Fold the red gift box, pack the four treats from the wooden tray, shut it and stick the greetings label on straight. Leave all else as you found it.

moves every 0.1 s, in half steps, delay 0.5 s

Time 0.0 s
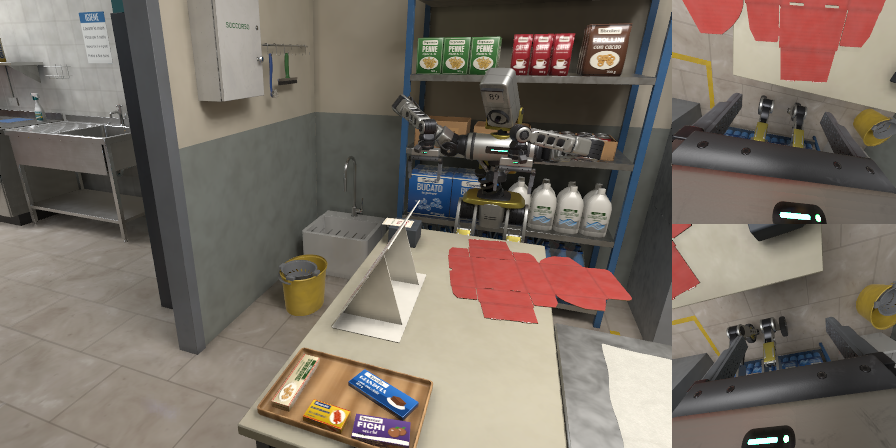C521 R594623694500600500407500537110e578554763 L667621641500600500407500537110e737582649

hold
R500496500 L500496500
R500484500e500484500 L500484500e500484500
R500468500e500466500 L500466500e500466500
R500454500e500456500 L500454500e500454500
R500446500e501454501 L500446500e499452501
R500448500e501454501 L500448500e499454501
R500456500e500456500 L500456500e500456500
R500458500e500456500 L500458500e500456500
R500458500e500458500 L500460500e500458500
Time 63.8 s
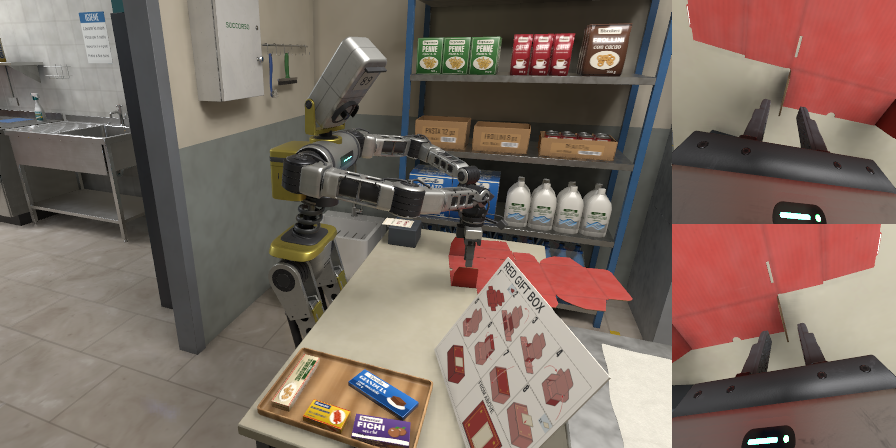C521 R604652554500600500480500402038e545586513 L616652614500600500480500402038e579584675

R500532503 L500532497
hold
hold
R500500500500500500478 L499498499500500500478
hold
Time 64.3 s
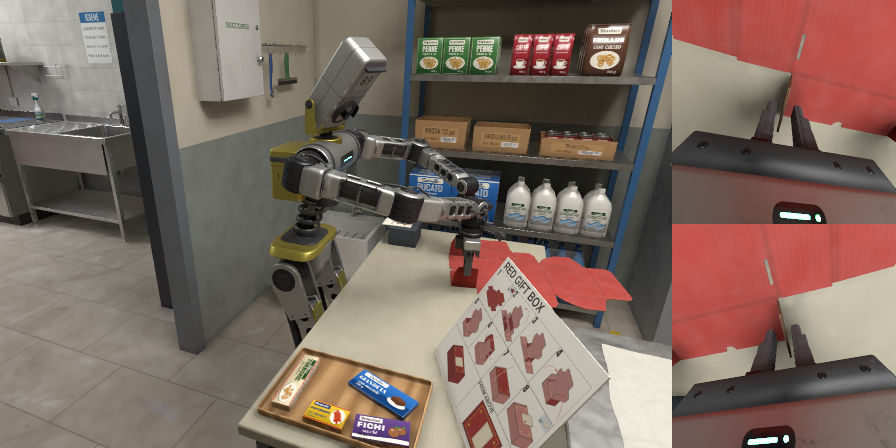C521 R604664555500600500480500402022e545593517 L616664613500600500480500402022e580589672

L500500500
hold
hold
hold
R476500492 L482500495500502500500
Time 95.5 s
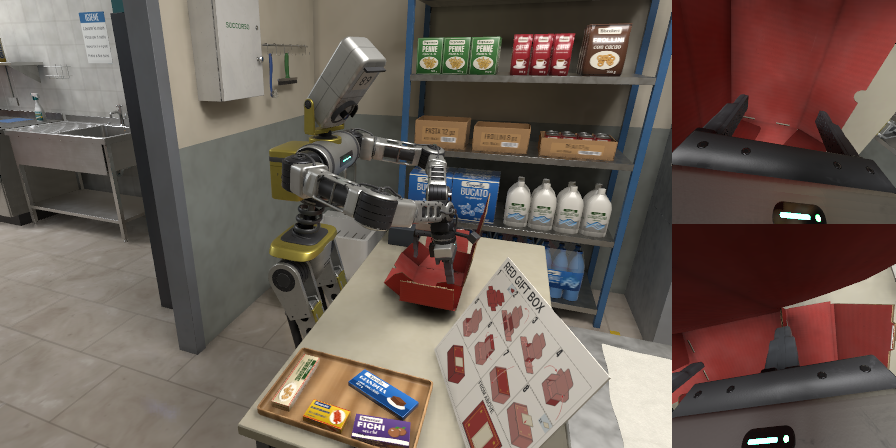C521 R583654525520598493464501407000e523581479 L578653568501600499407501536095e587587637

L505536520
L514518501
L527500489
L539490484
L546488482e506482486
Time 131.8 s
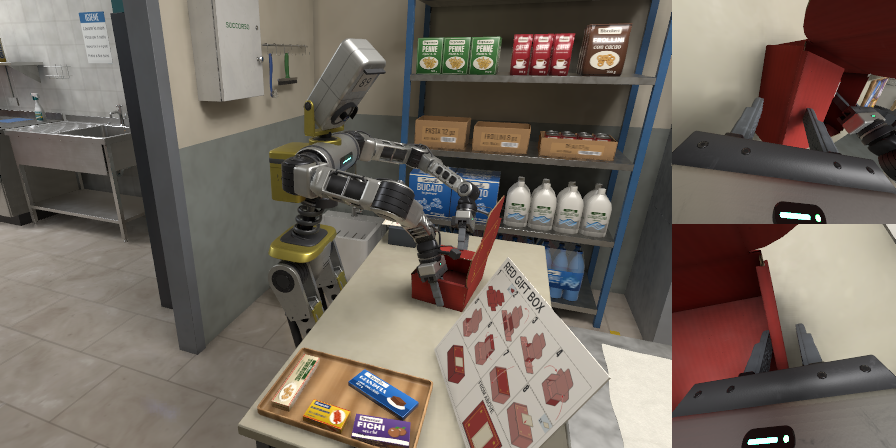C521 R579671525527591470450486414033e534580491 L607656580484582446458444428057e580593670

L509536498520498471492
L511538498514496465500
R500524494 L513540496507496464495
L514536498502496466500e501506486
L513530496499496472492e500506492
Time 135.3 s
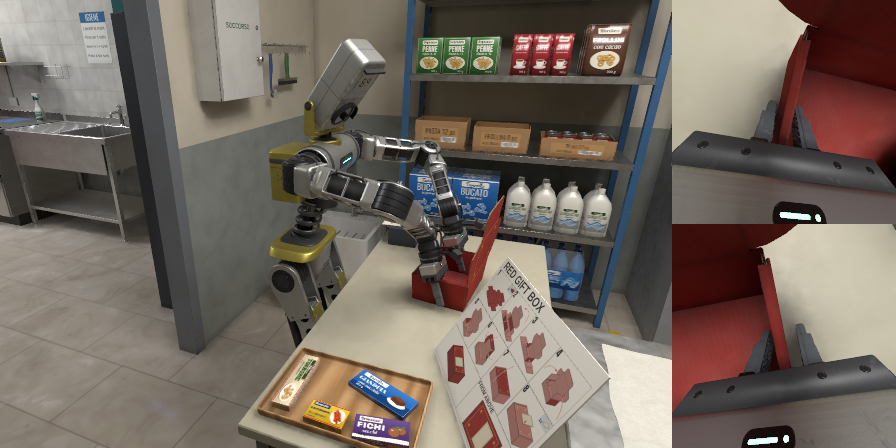C521 R579672526526592472451487414033e534581491 L609670577529594482449500414022e587586651

hold
hold
L503502500500500500506
L503504500
L503506500
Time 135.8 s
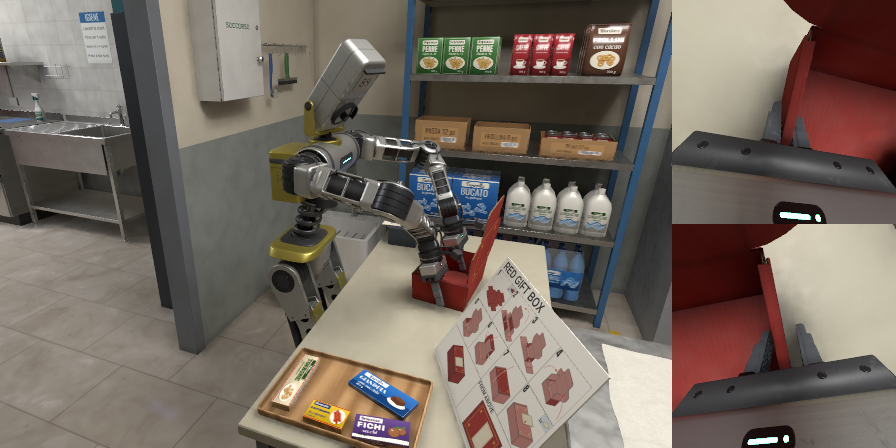C521 R579672526526592472451487414033e534581491 L609670578529594483449500414009e587587652

L503510500
L503514500
L503518500
L503520500
L503524500
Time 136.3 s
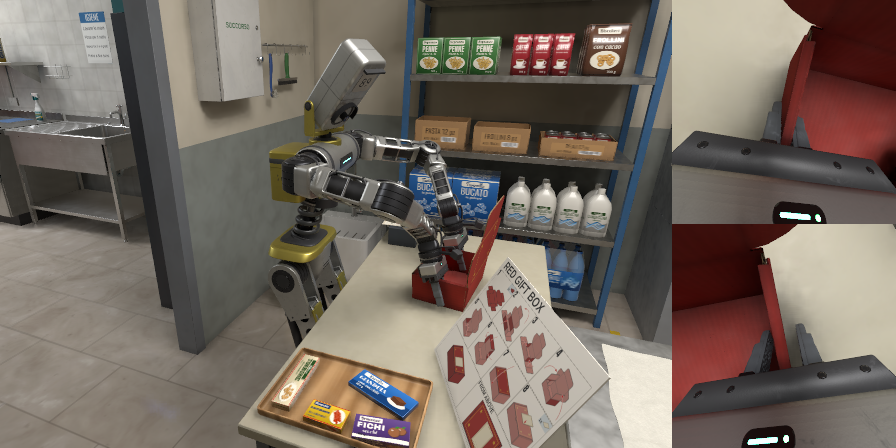C521 R579672526526592472451487414033e534581491 L609670578530594483449500414009e587587652

L503526500
L501526501
L501528501
L501530501
L501534501
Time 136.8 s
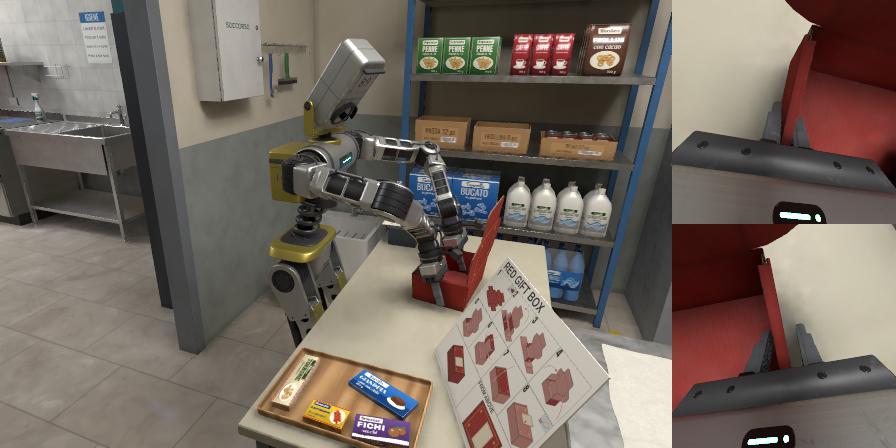C521 R579672526526592472451487414033e534581491 L610671578531594482449500414009e587587652

L501536501
hold
hold
hold
L501530501501500501524
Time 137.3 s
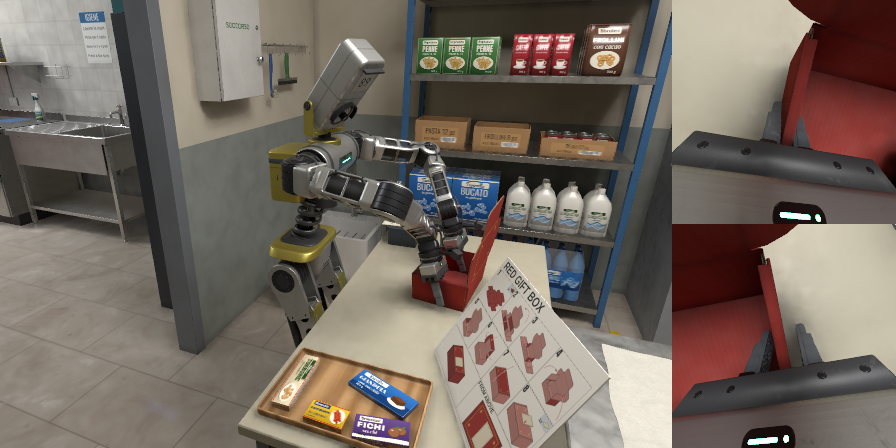C521 R579671526526592472451487414033e534581491 L610671578531594482449500414009e587588651

L503528503
L507524505506500495500
L512520508511500485500
L515518508514502479500
L515518508514502479500e501506477
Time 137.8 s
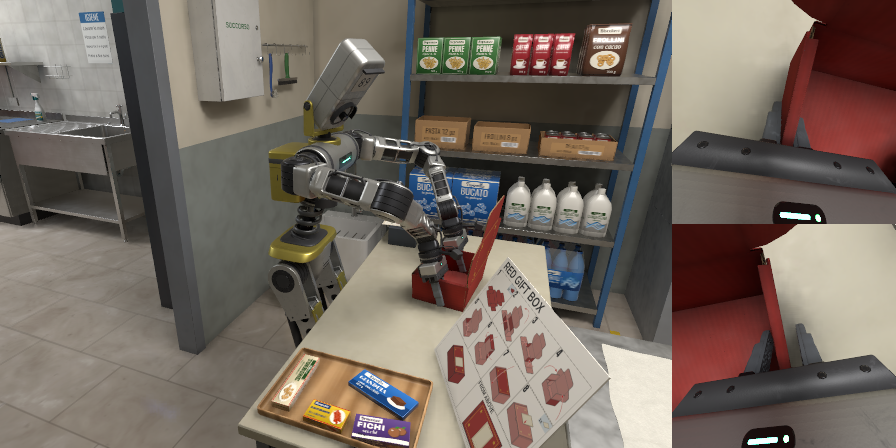C521 R579672526526592472451487414033e534581491 L610672578530594482449500414009e587588651

L511524506e501506480
L507530502
hold
L506530503
hold
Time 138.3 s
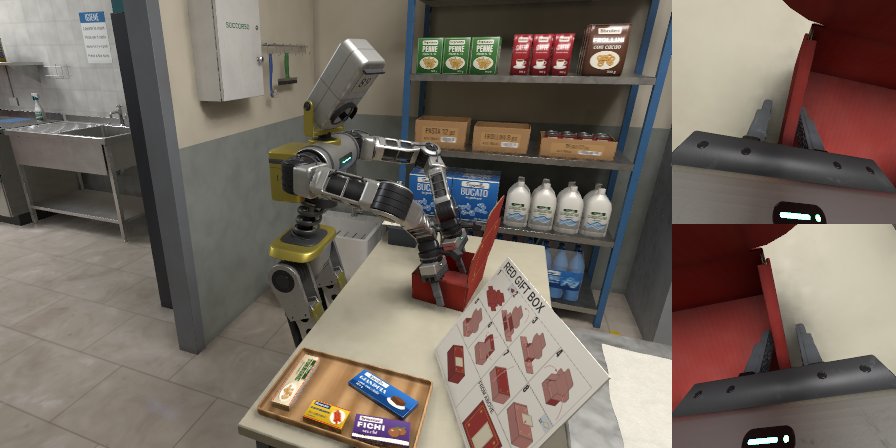C521 R579672526526592472451487414033e534581491 L611671579538592490449512415033e587588649

hold
hold
hold
hold
R500512494 L506510503
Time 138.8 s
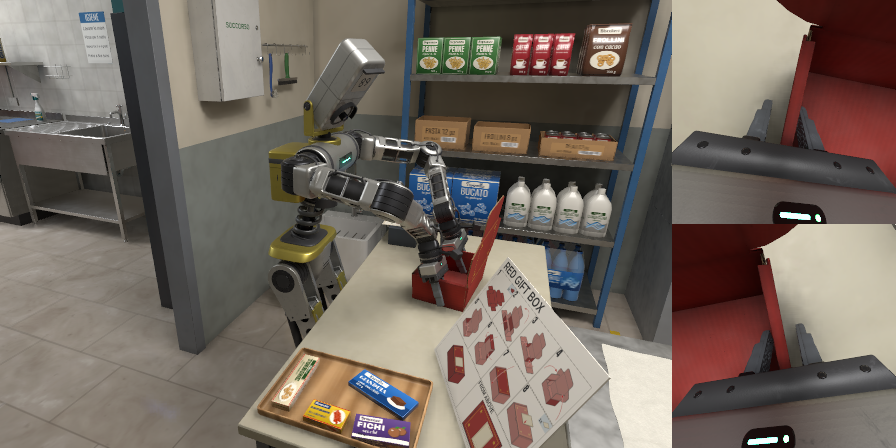C521 R579672526526592472451487414033e534581491 L612671579540591491449514415033e587587647

R499500496497500497497 L504494502500500497497
R501496499503502494500 L501490499494498503500
R501496501510502493500 L495492494489498512500
R503496503515502492500 L489494491486500518500
R501496504516500494500 L489496491486500518500
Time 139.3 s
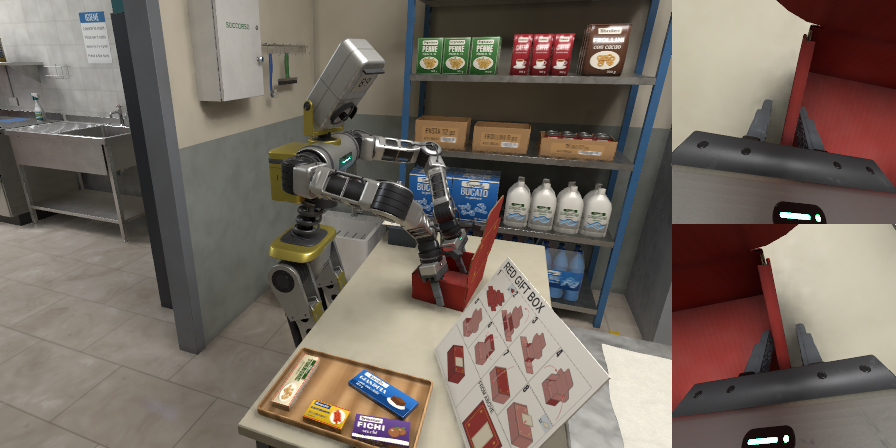C521 R579671526525592472451487414033e534581491 L612671580540591491449514415033e587587647

R501498504510500496500 L493498495
L497500497497500503497
L499502499499500501497
R500500500500500500490 L500502500500500500472
R500500500500500500470
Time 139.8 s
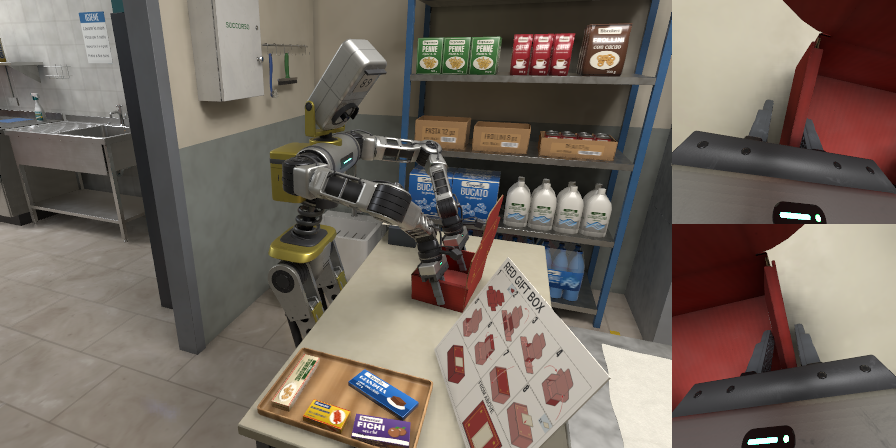C521 R580670526529593479449496414030e531580487 L610669578532594485449504414030e587586650

hold
hold
hold
hold
hold
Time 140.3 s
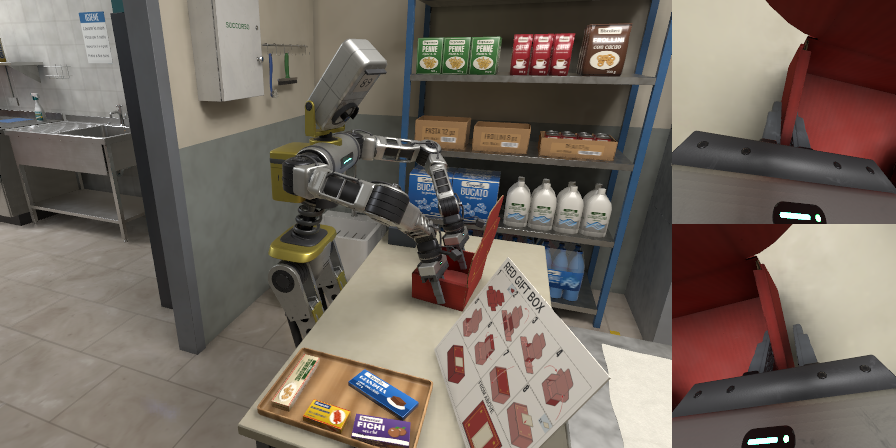C521 R580670527530594482449499414011e530581486 L610669578529594483449500414009e587586652

L500502503
R497500497 L497502503
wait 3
R515500508500498500500e511496512 L508500517501498499500e498488507
R532500520500494500500e521498524 L517500533501494499500e495490521
R548502532500490500500e531502537 L529502550500490500500e493496534
R558504540500488500500 L535504557501488501500e492496539
R563500543500488500500 L538500560501488499500e493492536
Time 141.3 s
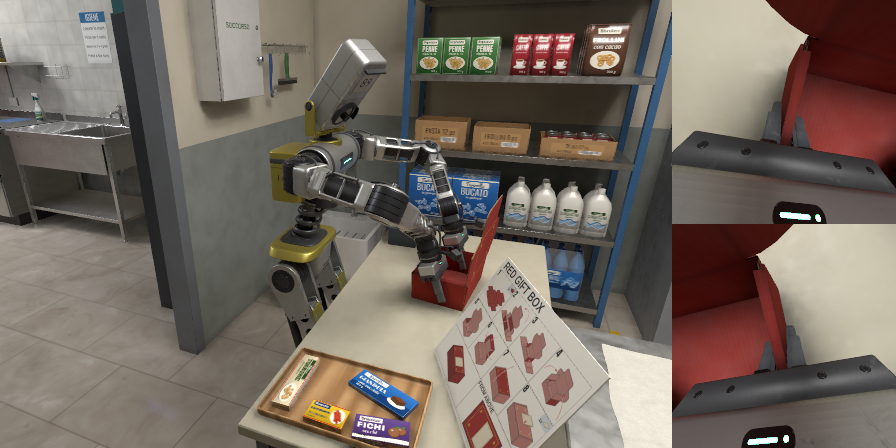C521 R579670527530594482450499414008e529580485 L609669578529594482450500414009e587586652

R562500541499486499500 L535500560501486499500
R552500537499488499500 L530500551501488499500
R538502527500492500500 L523500541503492500500
R523500514 L513500523
L507500510
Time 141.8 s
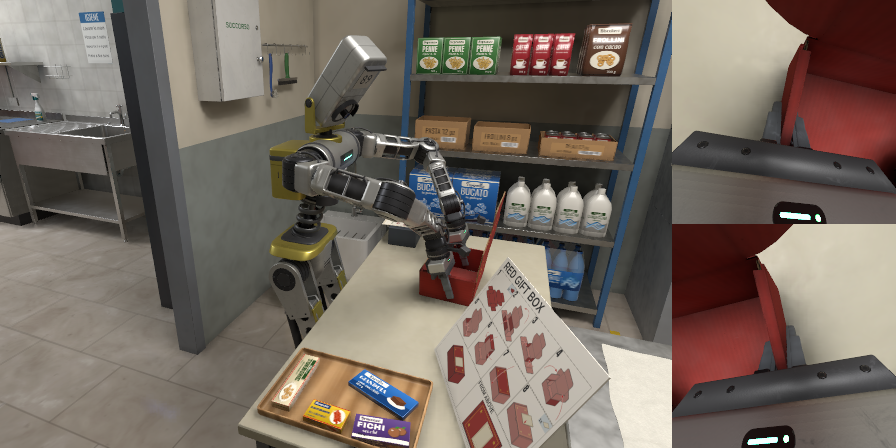C521 R589670533531594484456499410008e535581492 L615669586530594485456499410009e586585658

hold
hold
R500500497499500499524 L500500503501500499524
hold
hold
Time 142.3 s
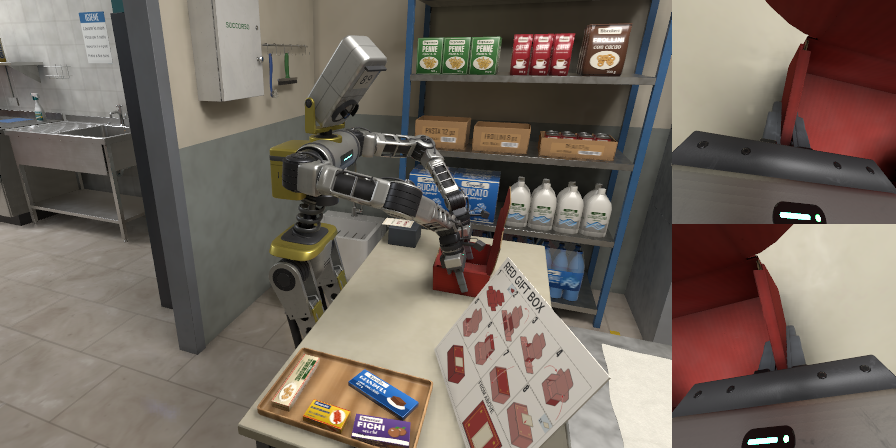C521 R600670542532594487465499406008e541583502 L621669598532594488465500406009e584584665

hold
R500494500 L500492497
R500460500 L500458497
R500420500e495448483 L500420500
R500398500e492434483 L501400501e495450524
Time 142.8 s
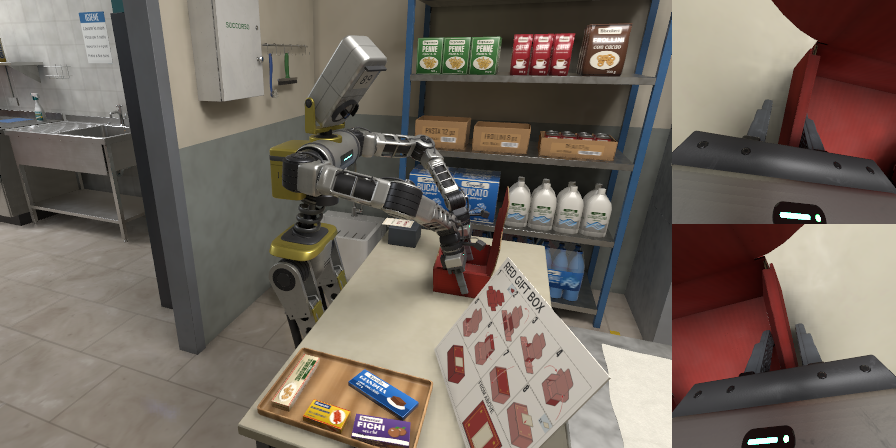C521 R600670542533594487465499406032e541583502 L621669598532594488465500406033e584584665

R499398501e489440485 L500398503e498446518
R500398500e491442490 L501396499
R499402501e488448489 L500400500
R500398503e486448491 L500400500
R500406503e489452497 L500408500
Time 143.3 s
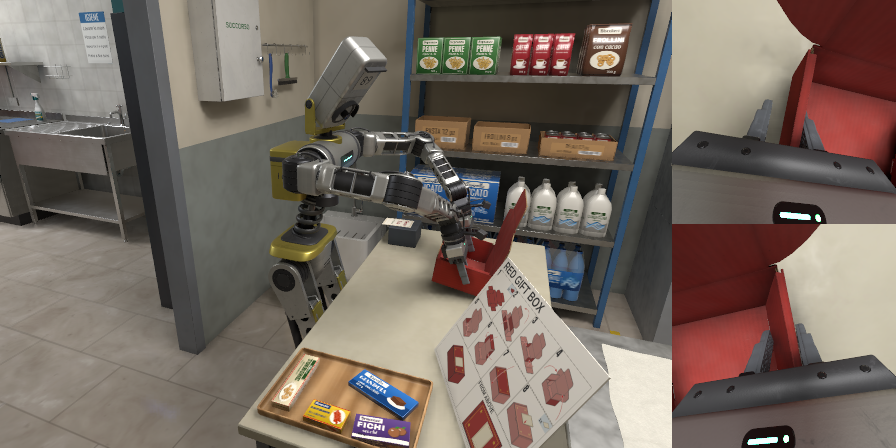C521 R600659542533593487465499406033e540578500 L621658598532594488465500406033e583580667

R500440500 L500442500
L501480499
L501500499
hold
hold
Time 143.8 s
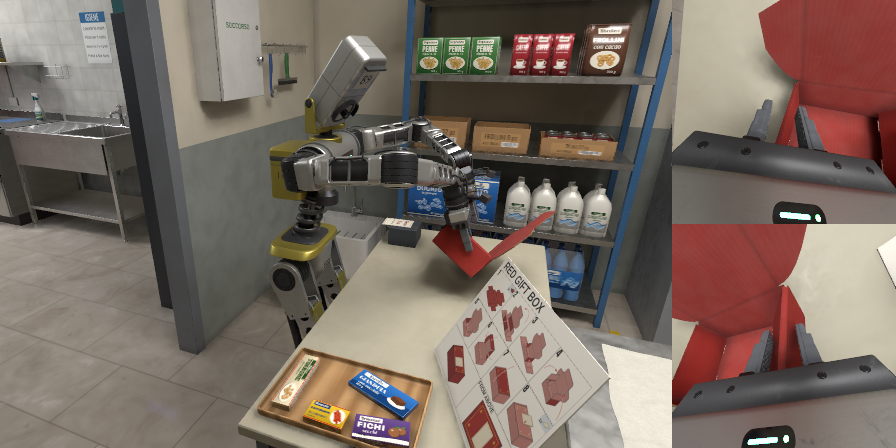C521 R600631543533593487465499406033e537563497 L621630598532594488465500406033e581567672

hold
hold
R501500501
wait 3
R500506500e501504501 L500504500e500506500
R500518500e501516501 L500518500e500520500
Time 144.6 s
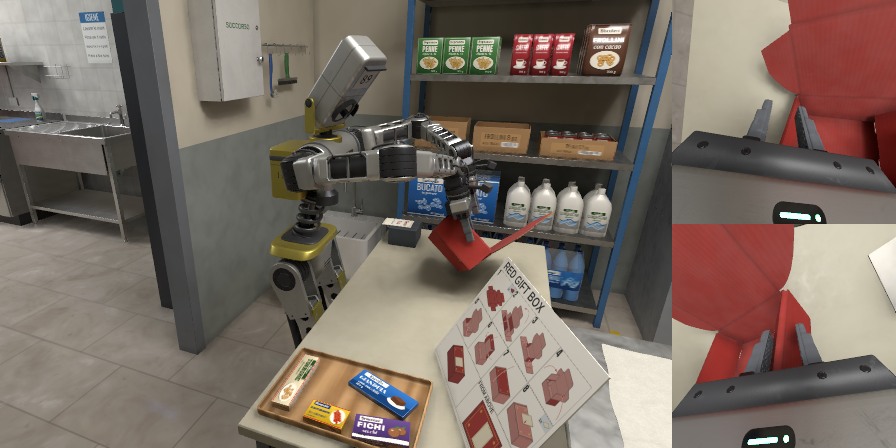C521 R600626542533594487465499406033e536559496 L621625598532594488465500406033e581564672

R500534500e501532501 L501534501e500534500
R500546500e501544501 L501546501e500542500
R500552500e501548501 L500550500e500546500
R500548500e500546500 L500548500e500546500
R500544500e500544500 L500544500e500544500
R500538500e500542500 L500540500e500542500
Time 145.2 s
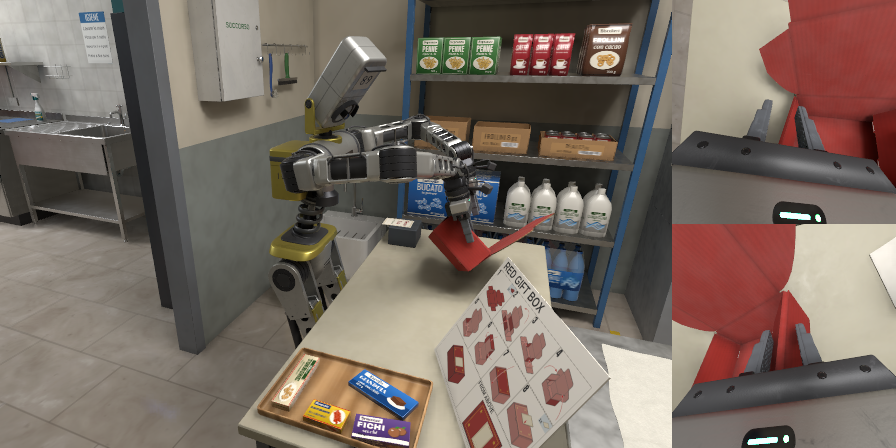C521 R600629543533594487465499406033e536562497 L621628598532594488465500406033e581568672

R500528500e497534500 L500528500e500536500
hold
L500502500
R499512499
hold
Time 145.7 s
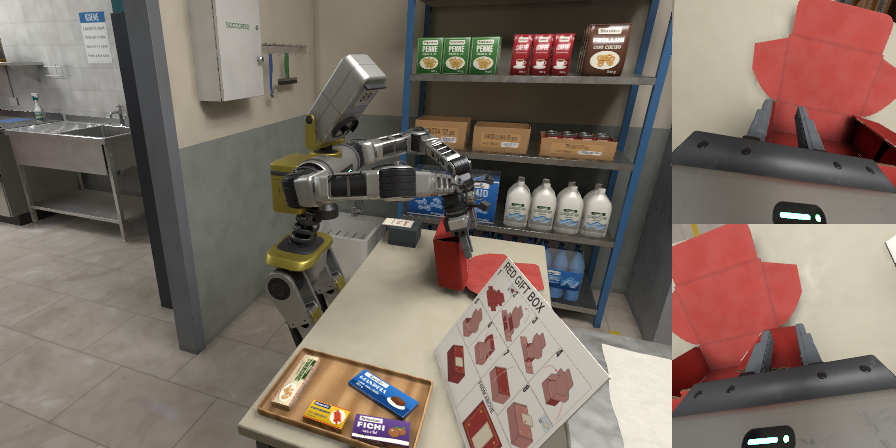C521 R600641543533594487465499406032e537572497 L621640598532594488465500406033e581578672

hold
R489470499 L510500502507500520500
R478430496500500503515 L517496504516500539500
R473422470510500505500 L520490501518500546500
R469444439519498509529 L517490504518500546503
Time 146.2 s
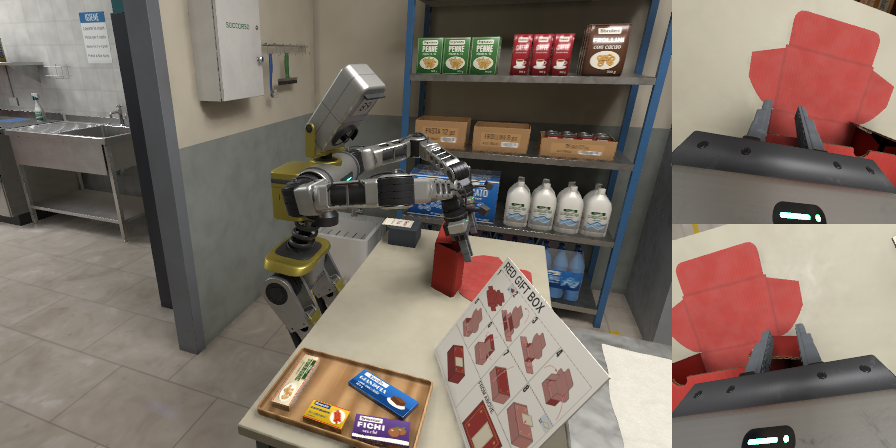C521 R601643543533593488465500406032e536576497 L621643598532594488465500406033e581582672

R469468418526498514500 L514492504518498546500
R467484413528498516505e433516432 L507494505519498548500
R463502420531496510500 L498494510518500546500
R462512432531496504500 L488494514516500545500
R464522449527498500500 L482494513515500538500
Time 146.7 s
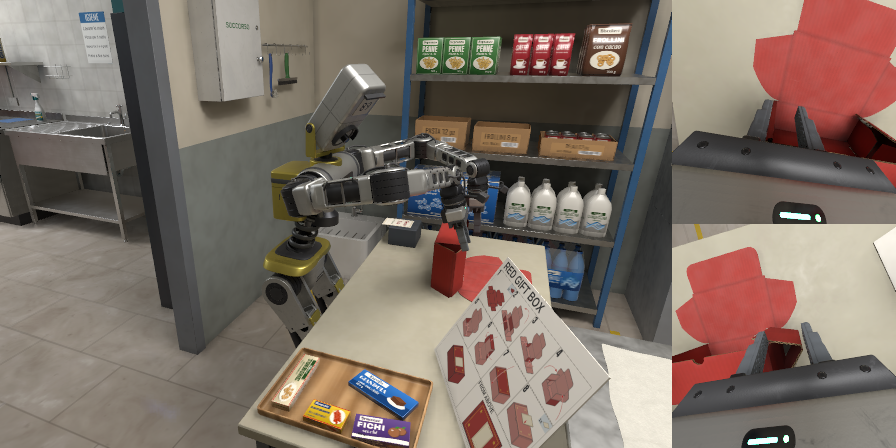C521 R596631539531595492465503406060e532571493 L625642599506600498465500406033e584582663

R469526463524498497500 L481498512514500533500
R470528470523498498500 L480502513513500529500e496504439
R466532466527498497500 L475512514512500525500e495498462
R460538458531498496500 L471520516508500517500e502504496
R469528469521500497500 L464538517505498512500e503506530
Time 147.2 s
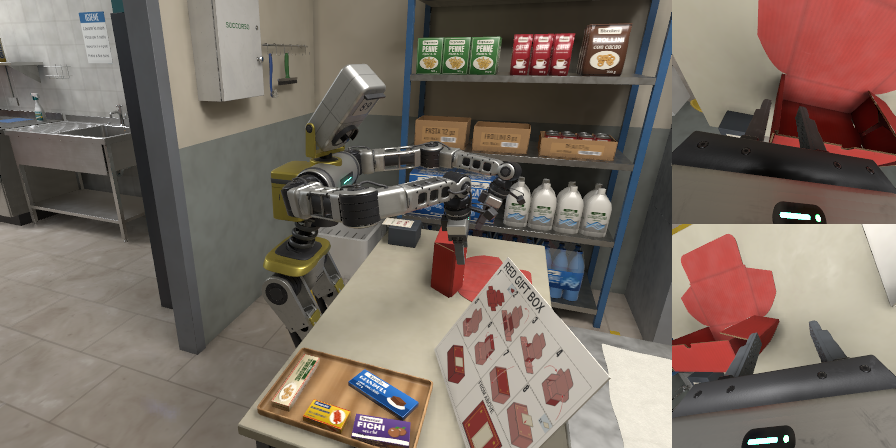C521 R587629518522596518467525409068e513578474 L624640601463592513465499406036e588585641

R488512487508500500500 L462546515
L467544514500500500500
L471542513
R500502500 L481526506
L493510501
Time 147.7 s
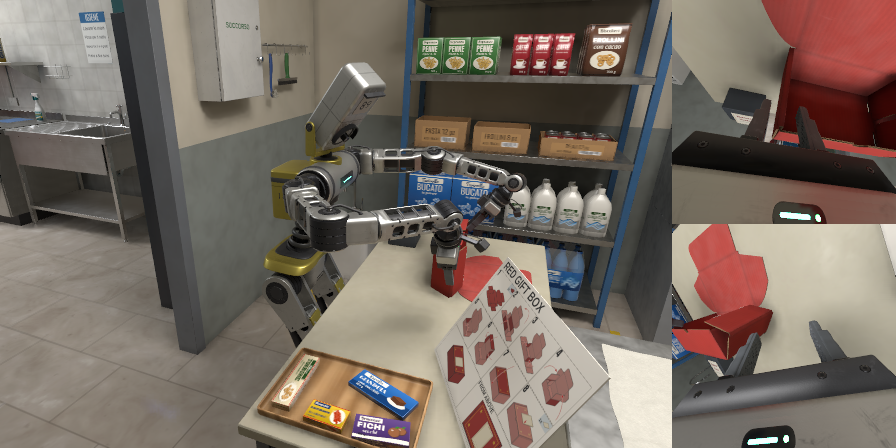C521 R577638508525587542469549418068e494589464 L616645605443580521465500406036e588588633

hold
hold
hold
hold
hold
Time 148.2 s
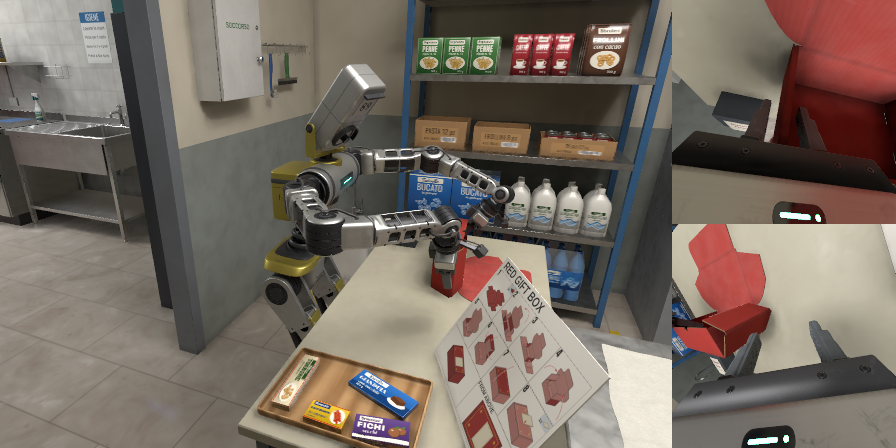C521 R577638508525587543470549418068e494589464 L610653607443580521465500406036e588589641

hold
hold
L501498499500500500464
hold
L500500500
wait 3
L497498503497500494500
L491494505495500488500
L490492504493500480500
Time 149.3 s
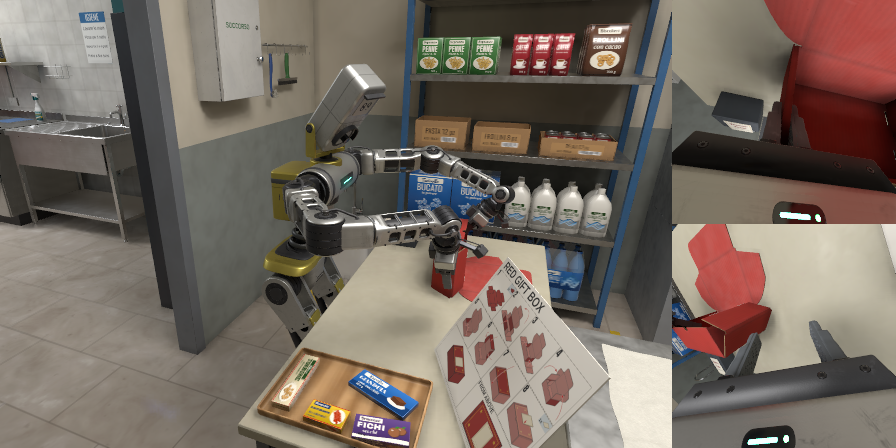C521 R577638508525587543470549418068e494589464 L610653607443580521465500406009e588589641

L491490502491500475500
L494490500489500473500
L499490499487498471500e486464550
L500490497489498470500e485468546
L502492496489500470500
L505496493486500470500
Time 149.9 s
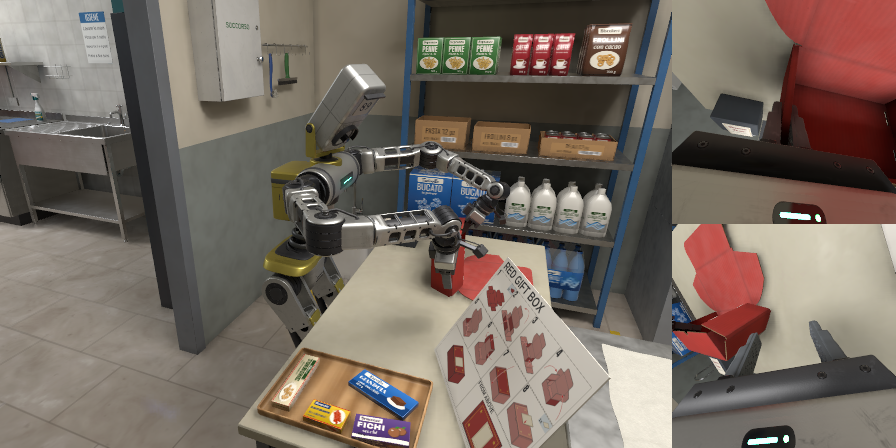C521 R577638508525587543470549418068e494589464 L608651607452586518465500406009e587584651

L509496492486500470500
L509498492486500470500
L509500489487500468500
L510504491487500468500
L512504489486502470500e487494525
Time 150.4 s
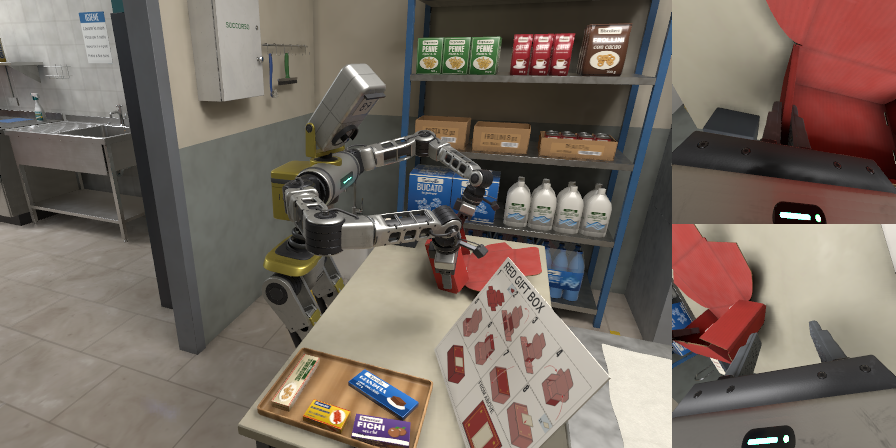C521 R577638508525587543470549418068e494589464 L608649607475596510465501406009e584578661

L512508489486502470500
L512508489487500468500
L513512491487500468500
L513512491487500468500
L512514489486500470500
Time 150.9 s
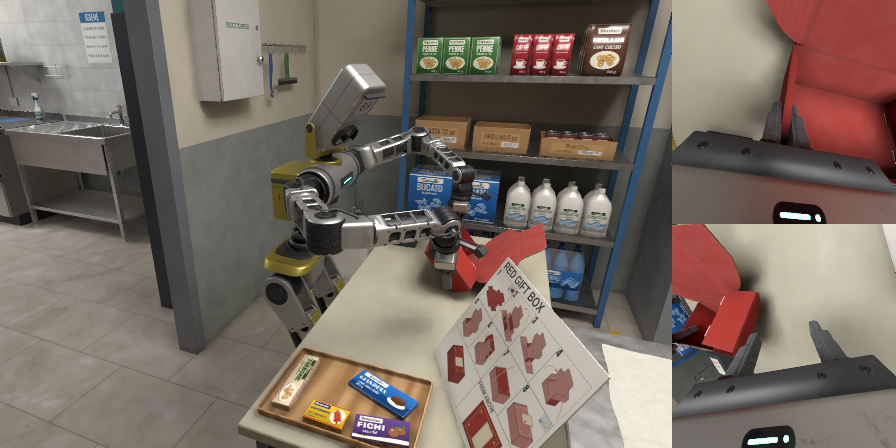C521 R577638508524587543470549418068e494589464 L610649605505600498466500406009e580576670

L510516491487500468500
L510518491487500468500
L509518492487500468500
L507520493489500470500e501544510
L506522495489500470500
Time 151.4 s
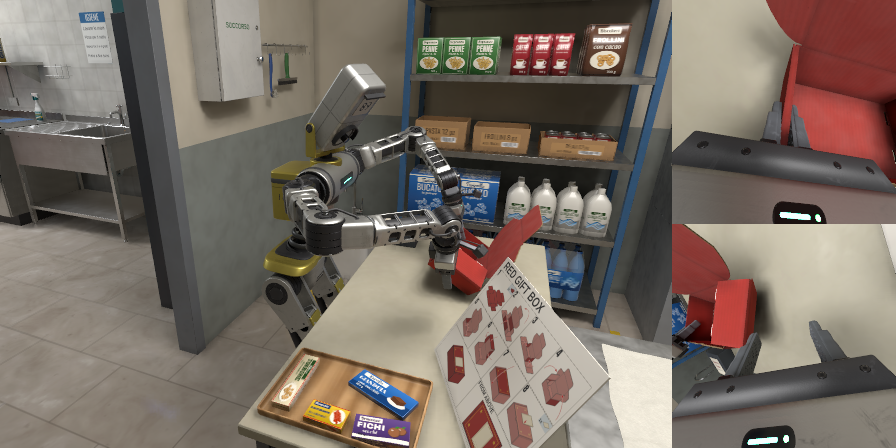C521 R577638508524587543470549418068e494589464 L614652602534593487465500406009e578577675

L503522497489500473500
L499520499490502477500
L496518501492502483500
L494514503494500487500
L496508501497500494500
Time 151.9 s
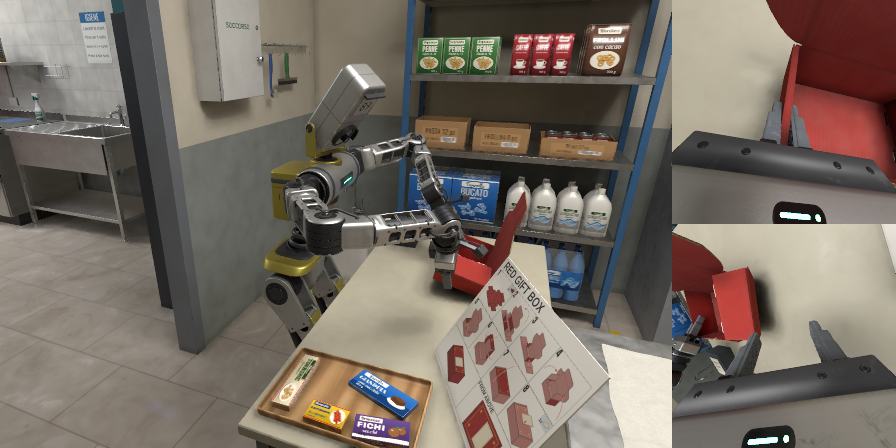C521 R577638508525587543470549418068e494589464 L616657600559577478466499406009e578585678

L500502500500500500500
L500502500
hold
R504502504501500499503
R519512526510498499500
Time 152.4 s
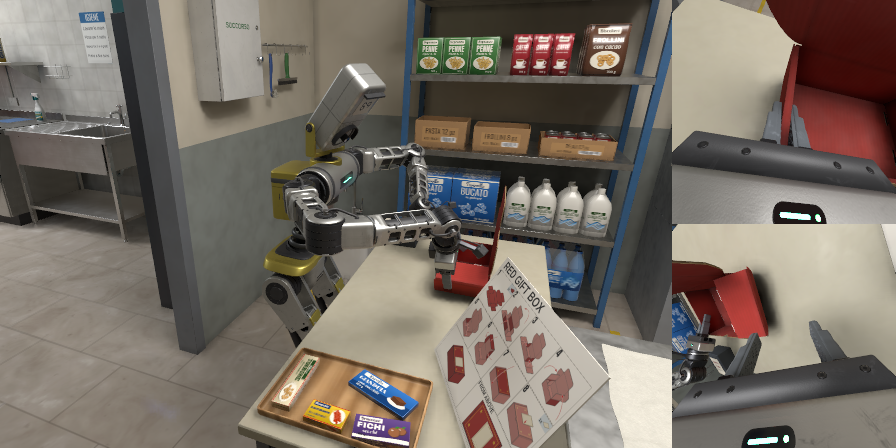C521 R577638508525587543470549418068e494589464 L616662600574561472465499406009e577595679

R534524550517496498500
R542530562521496497500
R542530562523496498505
R542528562523498498500e544528519
R542530562521498497500e544530522
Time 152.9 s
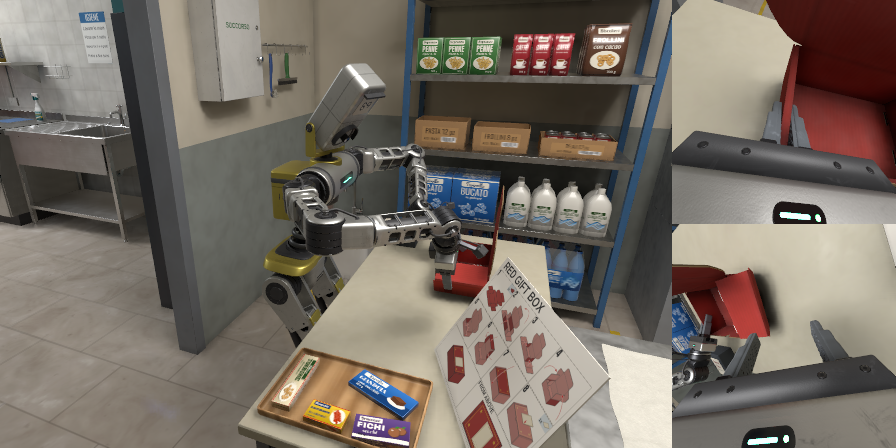C521 R578639510525585546470551420071e496590465 L616662600575560472465499406009e577595679

R537536561516498497500e543532523
R531542558511498498500e538534525
R524544551507500499500e536530524
R519538542503500500497e526516520
R511522527497500500500
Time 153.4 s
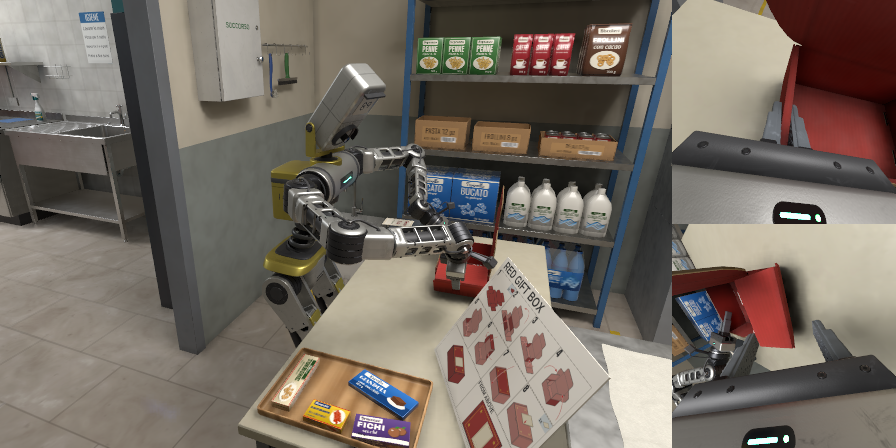C521 R589646525524575561473566429076e506596468 L616662600575560472465499406009e577595679

R506506516491500502491
R506498513484500506500
R507498520475500509493
R509500525470500511500
R510502526468500513500
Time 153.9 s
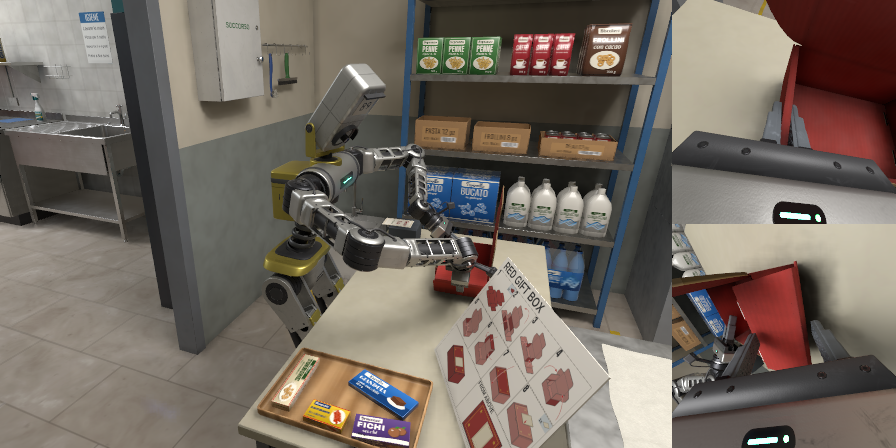C521 R595657539524570567475571434073e516604475 L616662600575560472465499406009e577595679

R511502527465500512500
R512506525464500511500
R509514516464500505500
R508524506463502498495e533466546
R506530500463502495500
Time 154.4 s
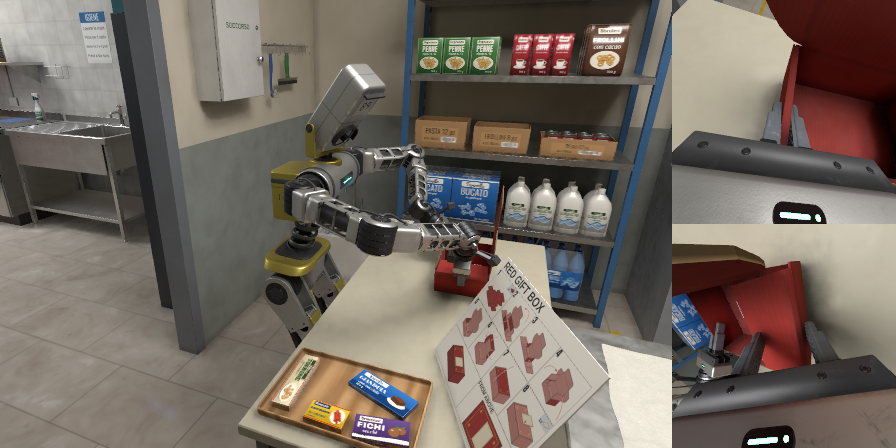C521 R597657544517586549470552420057e526595482 L616662600575560472465499406009e577595679

R506532497464502493491
R506536495465502488500
R507536493467504484496
R509532492473504482500
R509526492478504482492
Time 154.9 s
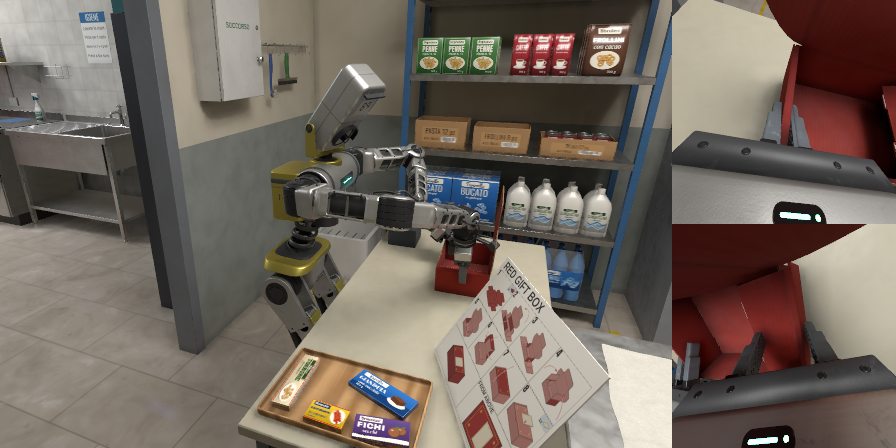C521 R599660548515597520467524409052e536588493 L616662600575560472465499406009e577595679

R504516486488502487500
R496510487496500496486
R495506483
R495506488e496492496
R496504490e499494499
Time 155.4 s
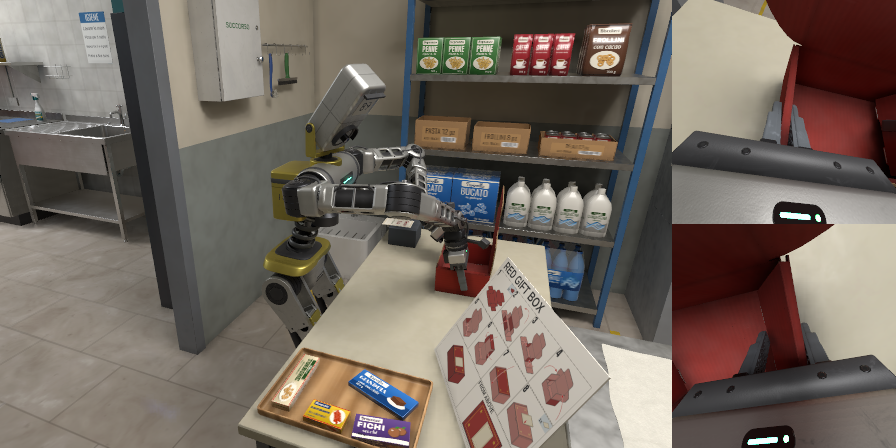C521 R601669546527596491465501406036e541584504 L616662600575560472465499406009e577595679

hold
hold
hold
R501498499500500497500
R503496497500500497478
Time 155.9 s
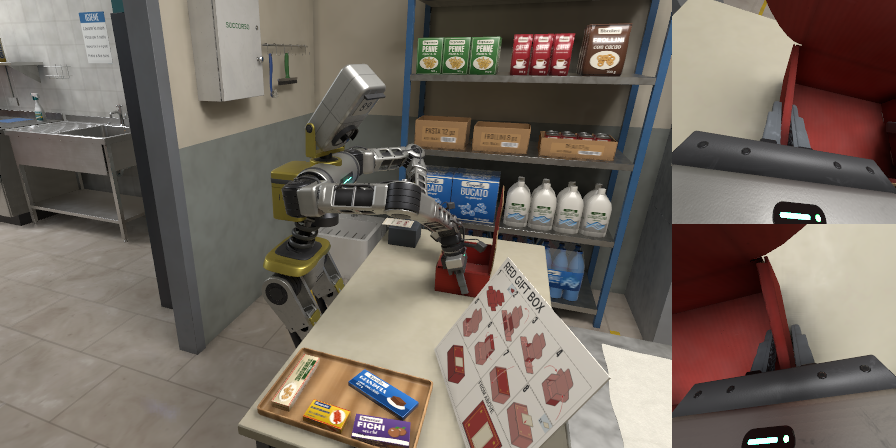C521 R601671543531594488465499406022e541583503 L616662600575560472465499406009e577595679

R503496497
hold
hold
hold
hold
hold
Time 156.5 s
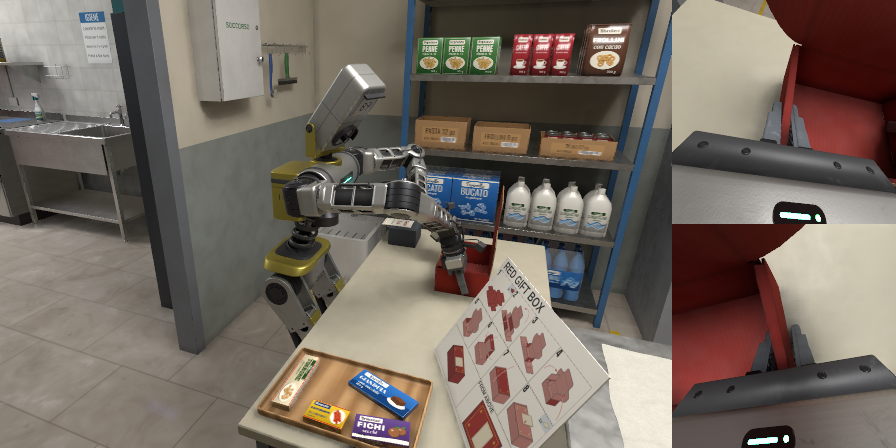C521 R601671542532594488465500406018e541583503 L616662600574560472465499406009e577595679

hold
R501498499
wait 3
R500500500501500499506
R500500497
R500504497
R501508499
R500510500
R499510499
R499514499
R499518499
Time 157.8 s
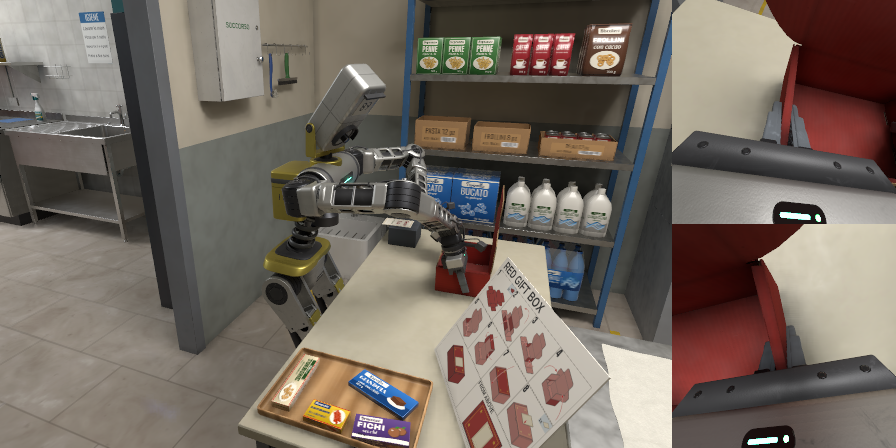C521 R601670542532594487465499406008e541583503 L616662599574560472465499406009e577595679

R499520499
R499524499
R499526499
R499530499
R499532499
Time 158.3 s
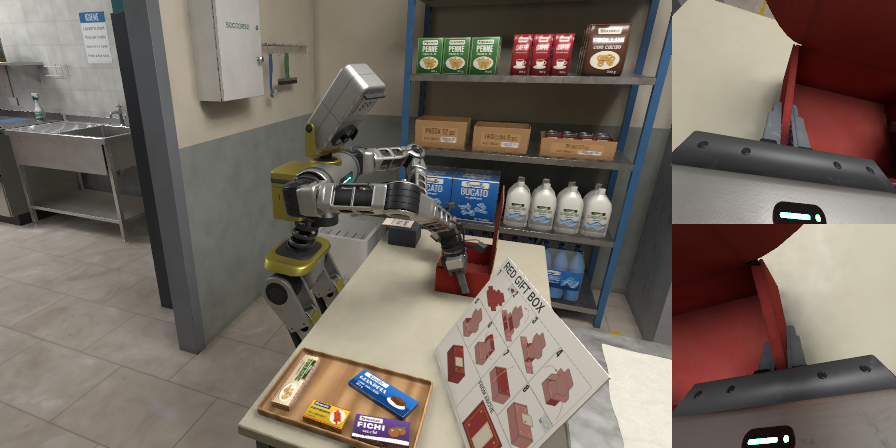C521 R601671542532594488465500406009e541583503 L616662599575560472466499406009e578595679

R499534499
hold
hold
hold
R499526499500500500524
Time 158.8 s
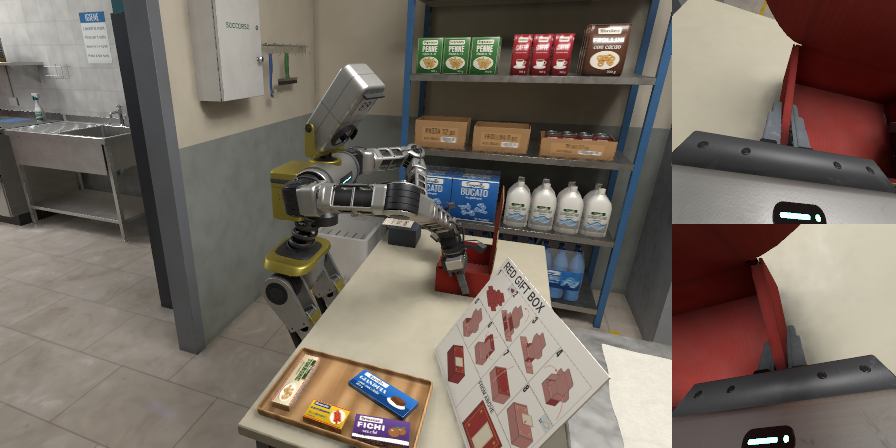C521 R601671542533594488465500406009e541584503 L616662599575560472466499406009e578595679

R499524496497500500526
R499520490486500499500
R501516483475500499500
R501514480468498497500
R501514480468498497500
Re510516520
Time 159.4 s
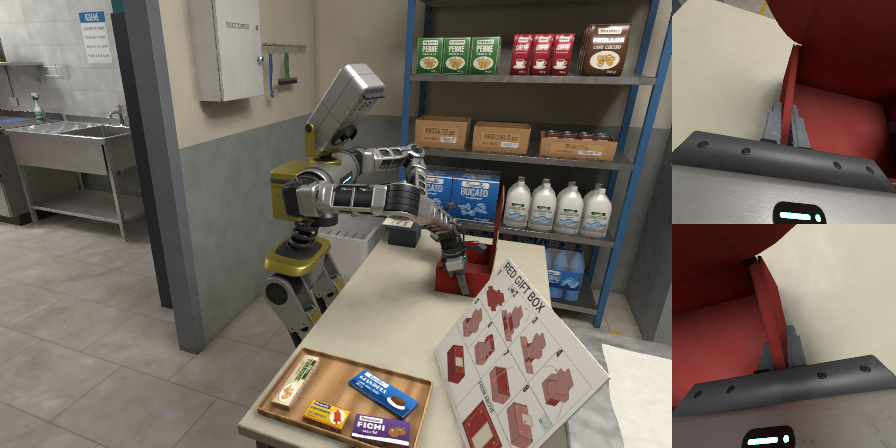C521 R601672542532594488465500406023e541584503 L616662599575560472466499406009e578595679

R499524493490500498503
R500528494e504528502
R499532496e505522506
Re504520504
hold
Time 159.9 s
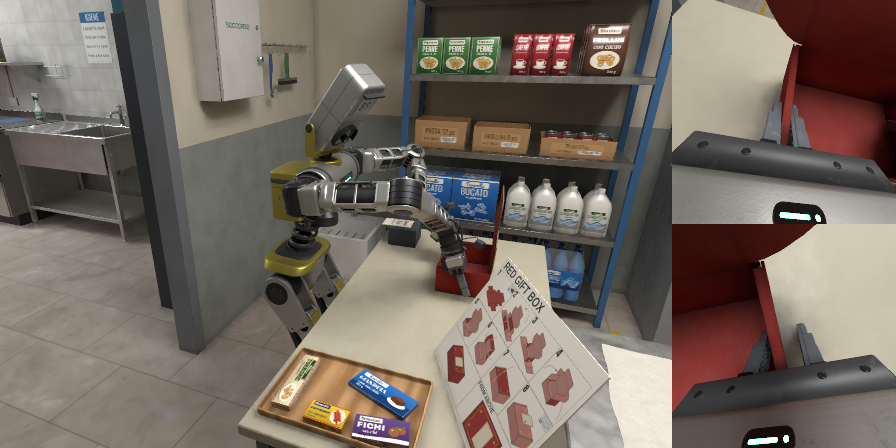C521 R601671539532590471466482408035e544583509 L616662599575560472466499406009e578595679

hold
hold
R502510496
R502494496497500497500
R503490503507500496500
